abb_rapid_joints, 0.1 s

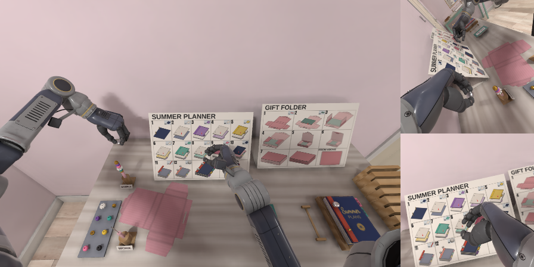R joints -36 -7 17 122 -7 -48 65, 481 -64 178, 49 62 -61, 85 -48 20, 13, tips 15 33 124, 24 61 126, 6 61 125, -10 40 66, -21 39 60. L joints 43 83 -76 49 112 -94 -87, 562 272 202, 0 0 -100, 7 100 0, 12, tips 15 -32 124, 23 -59 125, 6 -59 126, -10 -42 56, -22 -42 51. Torso joints 599. Base. Camera 115 -6 663, 71 -6 -71, -8 -100 0
T_ROB_R: MoveAbsJ [-36.2,-6.9,17.0,122.2,-7.3,-47.8,64.6], vmax, fine, tool0;
T_ROB_R: g_MoveTo 13.1;
T_ROB_R: Set_thumb [14.6,32.8,124.2];
T_ROB_R: Set_index [23.9,61.1,125.8];
T_ROB_R: Set_middle [6.4,60.7,125.2];
T_ROB_R: Set_ring [-10.0,40.0,65.9];
T_ROB_R: Set_little [-21.0,38.6,59.7];
T_ROB_L: MoveAbsJ [42.7,82.9,-76.3,48.6,112.4,-93.8,-86.5], vmax, fine, tool0;
T_ROB_L: g_MoveTo 12.0;
T_ROB_L: Set_thumb [15.0,-31.8,124.5];
T_ROB_L: Set_index [23.2,-59.1,125.3];
T_ROB_L: Set_middle [6.3,-58.5,125.7];
T_ROB_L: Set_ring [-10.5,-42.5,56.1];
T_ROB_L: Set_little [-22.0,-42.1,50.9];
Set_torso [599.3];
Set_base [0.0,0.0,0.0];

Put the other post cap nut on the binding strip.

T_ROB_R: MoveAbsJ [-36.1,-6.8,17.1,122.1,-7.2,-47.8,64.5], vmax, fine, tool0;
T_ROB_R: g_MoveTo 13.6;
T_ROB_R: Set_thumb [14.6,32.0,124.5];
T_ROB_R: Set_middle [6.3,60.6,125.5];
T_ROB_R: Set_ring [-10.2,39.9,65.1];
T_ROB_R: Set_little [-20.6,38.6,59.7];
T_ROB_L: MoveAbsJ [44.2,83.2,-75.5,51.3,112.7,-94.5,-84.7], vmax, fine, tool0;
T_ROB_L: g_MoveTo 0.0;
T_ROB_L: Set_thumb [15.0,-42.8,121.5];
T_ROB_L: Set_index [22.5,-55.7,124.3];
T_ROB_L: Set_middle [5.8,-53.7,124.3];
T_ROB_L: Set_ring [-10.7,-42.7,56.0];
T_ROB_L: Set_little [-21.6,-42.1,50.7];
Set_base [0.1,0.2,0.0];
